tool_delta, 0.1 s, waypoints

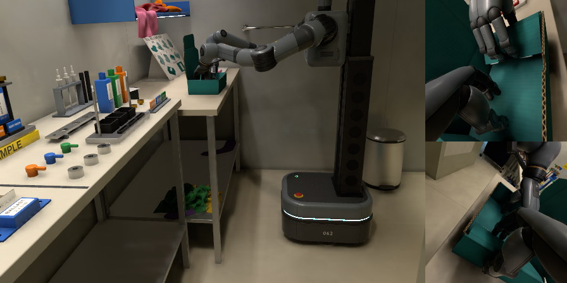R -9 340 2003, 0 100 -4, -24 -4 -97, 53, tips 17 11 124, 26 79 125, 6 83 125, -15 78 121. L -61 368 1876, 0 100 -1, 46 -1 -89, 42, tips 16 -18 124, 26 -76 125, 6 -76 125, -15 -76 121. Base. Camera 1187, -2 33 94, 100 5 0

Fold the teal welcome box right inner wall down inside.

R497502509498501500483t501512500i500498500m500500500r500500500 L498504514496500500501t500500499i500498500r500499500 B500500500
